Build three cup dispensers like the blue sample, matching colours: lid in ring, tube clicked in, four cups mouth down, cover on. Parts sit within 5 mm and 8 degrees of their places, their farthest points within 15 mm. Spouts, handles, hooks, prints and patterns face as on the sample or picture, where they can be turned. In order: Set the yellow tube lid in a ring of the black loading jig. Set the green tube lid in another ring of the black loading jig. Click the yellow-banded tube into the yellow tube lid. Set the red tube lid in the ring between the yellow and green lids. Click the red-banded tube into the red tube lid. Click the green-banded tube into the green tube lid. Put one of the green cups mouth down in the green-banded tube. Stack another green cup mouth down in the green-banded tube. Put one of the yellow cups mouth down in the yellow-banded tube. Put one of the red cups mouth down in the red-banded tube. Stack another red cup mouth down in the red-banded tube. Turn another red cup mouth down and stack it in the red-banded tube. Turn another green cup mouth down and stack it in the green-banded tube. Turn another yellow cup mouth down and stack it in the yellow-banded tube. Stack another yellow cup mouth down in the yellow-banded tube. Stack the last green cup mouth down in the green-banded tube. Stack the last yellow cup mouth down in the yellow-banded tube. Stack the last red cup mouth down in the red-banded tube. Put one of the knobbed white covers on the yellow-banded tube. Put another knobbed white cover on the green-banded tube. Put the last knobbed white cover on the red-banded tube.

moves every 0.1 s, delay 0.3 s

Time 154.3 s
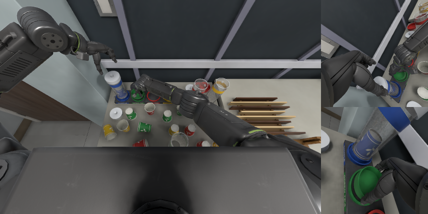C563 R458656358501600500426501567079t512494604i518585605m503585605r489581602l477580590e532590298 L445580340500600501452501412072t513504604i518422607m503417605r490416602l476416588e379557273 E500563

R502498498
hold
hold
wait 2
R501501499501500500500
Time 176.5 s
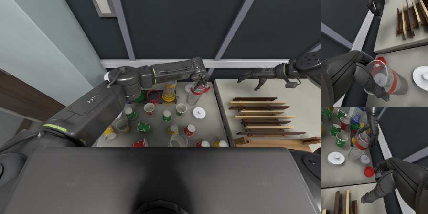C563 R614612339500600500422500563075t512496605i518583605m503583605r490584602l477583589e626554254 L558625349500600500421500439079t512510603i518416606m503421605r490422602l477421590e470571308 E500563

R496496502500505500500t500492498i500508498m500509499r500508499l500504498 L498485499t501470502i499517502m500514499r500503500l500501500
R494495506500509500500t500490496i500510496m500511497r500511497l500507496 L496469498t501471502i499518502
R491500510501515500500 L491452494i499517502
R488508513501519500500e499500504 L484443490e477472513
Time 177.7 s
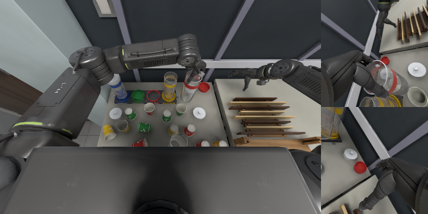C563 R606622351500600499465501594081t512485601i518594602m503595602r489595599l477593583e625556258 L534595337500600501421501439074t513507604i518418606m503422606r490424602l478426592e442558315 E500563

R483522521501522500500 L434490483e437496481
R483522522501523499500 L433493486e437497475
R483523522500523499500 L432496488e439496470
R483523521500523499500 L432497490
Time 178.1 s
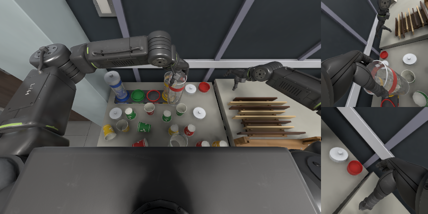C563 R601628358499600500488500599081t512485601i518594602m503595602r489595599l477593583e622560265 L515591331500600501421501439074t513507604i518418606m503422606r490424602l478425592e420555311 E500563

R484523521501523499500 L432499491
R484523520501523499500 L432499492t500469502i499515501
R485523519501523499500 L431501493
R485523518500523499500 L431501494
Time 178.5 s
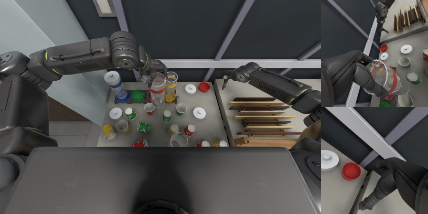C563 R596636366499600500516500599081t512485601i518594602m503595602r489595599l477593583e616567275 L492589327500600500421501439074t513507604i518418606m503422606r490424602l478425592e399554299 E500563

R485523518500523500500 L431502495
R485523518500523500500 L432502496
R486523517500523499500 L432503497
R487523516500522499500 L433504497
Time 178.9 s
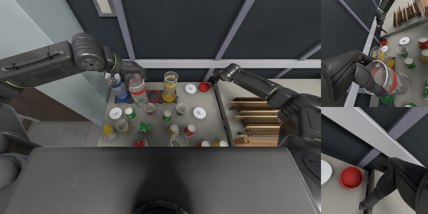C563 R591644373499600500542500591081t512485601i518594602m503595602r489595599l477593583e607575284 L468590326500600500421500439074t512507604i518418606m503422606r490424602l477425591e382553280 E500563

R489523512500519499500 L433505497
R492522508500515499500 L435507498
R495516504500509499500 L445510498
L459512498
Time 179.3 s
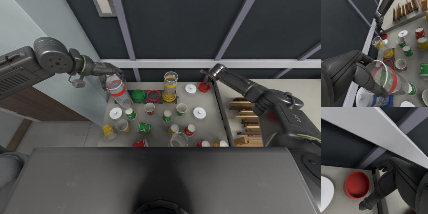C563 R587652379499600500564500577081t512485601i518594602m503595602r489595599l477593583e594582292 L445591325500600500421500439074t512507604i518418606m503422606r490424602l477424591e373550260 E500563

L476509498
hold
hold
hold
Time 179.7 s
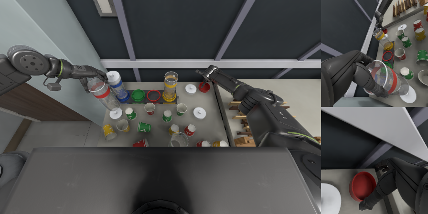C563 R585657381500600500570500571081t512485601i518594602m503595602r489595599l477593583e588584295 L429595325501600500421500439074t512507604i518418606m503422606r490424602l477424591e371548249 E500563

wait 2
R501499499
R502499499 L503499499
hold
R502499498
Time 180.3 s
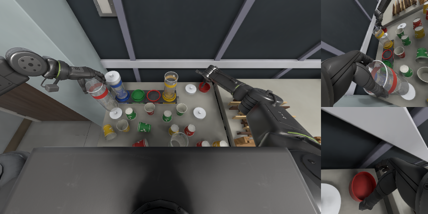C563 R585657380500600500570500572081t512485601i518594602m503595602r489595599l477593583e588584295 L428596325500600500421500439074t512507604i518418606m503422606r490424602l477424591e370548249 E500563

hold
hold
hold
R500509499
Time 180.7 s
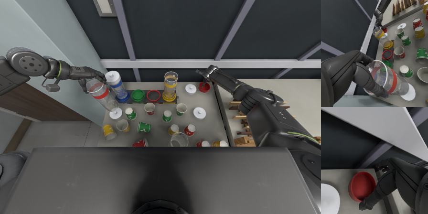C563 R586657380500600500570500571081t512485601i518594602m503595602r489595599l477593583e589584295 L428596325500600500421500439074t512507604i518418606m503422606r490424602l477424591e370548249 E500563

R500519499
R499526499500501501500
R499526499t500503501i500496502m500498501r500497502l500494504
R499518498t500505503i500494503m500496503r500495503l500493505
R500509498i500494503m500496503r500494502
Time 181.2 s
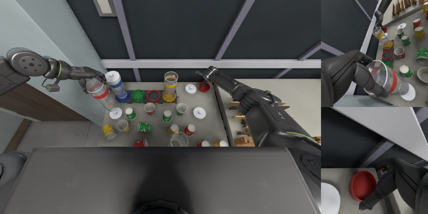C563 R586662380500600500570500571081t512485601i518594602m503595602r489595599l477593583e585586296 L428596325500600500421500439074t512507604i518418606m503422606r490424602l477424591e370548249 E500563

Ri500495502m500495502r500494501l500496502 Lt501470503i499514501
R501500499t500505501i500496501m500494500r500494500l500496502
Rt500504501i500496501m500494500r500494500l500495502
Rt500498500m500495500r500494500l500495502
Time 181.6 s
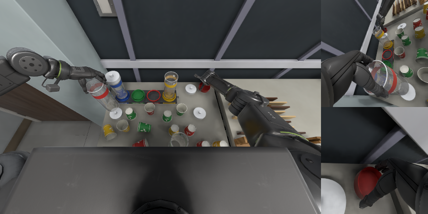C563 R586667380499600500571500571081t513489603i518588605m503590605r490589602l477584588e581588296 L428596325500600500421500439074t512507604i518418606m503422606r490424602l477424591e371548249 E500563

Rt500501500m500499500r500495500l500498501
Rt500512502i500496501m500499500l499503499
Rt501520503i500494501m500499500
Rt501522503i500492502m500495501r500497501
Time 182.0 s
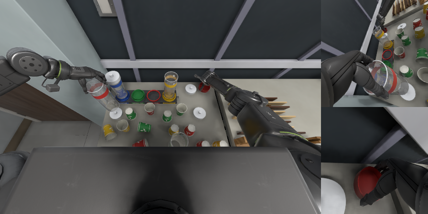C563 R586667380499600500571500571081t512489603i518585605m503585605r490582602l478576591e581588296 L428596325500600500421500439076t512508604i518418606m503422606r490424602l477424591e370548249 E500563

Rt500518502i500490502m500494501r500495501
Rm500493501
Ri499489502r500496501
R500497498
